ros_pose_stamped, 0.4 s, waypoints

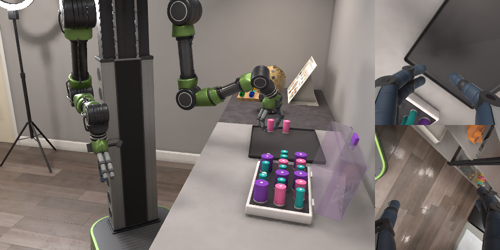R 335 -219 32, 49 0 -87, 87 0 49, 126, tips 0 -75 146, 12 74 147, -12 74 147. L 356 500 125, 0 -2 -100, 5 100 -2, 40, tips 0 29 145, 12 -28 147, -12 -28 146. Base. Camera 1506 -439 636, -85 40 -33, 43 90 0
right_pose: {position: {x: 0.3347, y: -0.2190, z: 0.0323}, orientation: {x: 0.685, y: 0.682, z: 0.182, w: 0.180}}
right_gripper: {position: 0.1261}
right_thumb: {thumb_x: 0.0000, thumb_y: -0.0749, thumb_z: 0.1456}
right_index: {index_x: 0.0115, index_y: 0.0737, index_z: 0.1467}
right_middle: {middle_x: -0.0115, middle_y: 0.0737, middle_z: 0.1467}
left_pose: {position: {x: 0.3564, y: 0.5004, z: 0.1254}, orientation: {x: -0.027, y: -1.000, z: 0.011, w: 0.002}}
left_gripper: {position: 0.0395}
left_thumb: {thumb_x: 0.0000, thumb_y: 0.0290, thumb_z: 0.1453}
left_index: {index_x: 0.0115, index_y: -0.0275, index_z: 0.1466}
left_middle: {middle_x: -0.0115, middle_y: -0.0277, middle_z: 0.1463}
base: {forward: 0.0000, left: 0.0000, turn_left: 0.000}

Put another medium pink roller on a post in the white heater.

right_index: {index_x: 0.0115, index_y: 0.0736, index_z: 0.1468}
right_middle: {middle_x: -0.0115, middle_y: 0.0736, middle_z: 0.1468}
left_pose: {position: {x: 0.2232, y: 0.6124, z: 0.1130}, orientation: {x: 0.117, y: -0.993, z: 0.002, w: 0.003}}
left_gripper: {position: 0.0396}
left_thumb: {thumb_x: 0.0000, thumb_y: 0.0282, thumb_z: 0.1452}
left_index: {index_x: 0.0115, index_y: -0.0277, index_z: 0.1465}
left_middle: {middle_x: -0.0115, middle_y: -0.0278, middle_z: 0.1462}
base: {forward: -0.0001, left: 0.0000, turn_left: 0.000}
